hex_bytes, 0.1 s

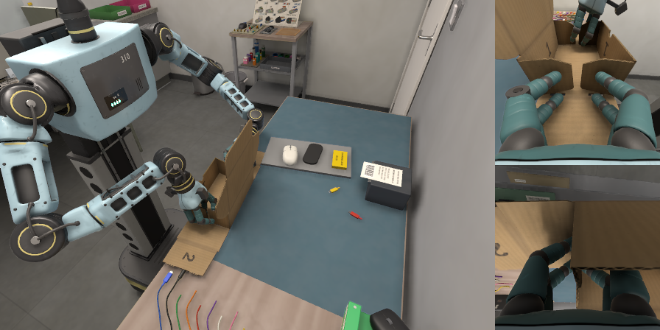R -155 645 478, 31 94 -12, 35 0 94, 0, tips 19 -4 129, 19 10 128, -19 7 128, -19 -7 128. L -75 630 685, -34 31 -89, -94 0 35, 45, tips 18 32 131, 19 -30 130, -19 -30 131, -19 30 131. Base. Camera 1467, -4 67 74, 100 6 0

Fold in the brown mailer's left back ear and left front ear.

800800800800800800FFF8008008008008008008008008008008008008067F980F8008008008398008008008007E07F480080080080080C7FA800800800
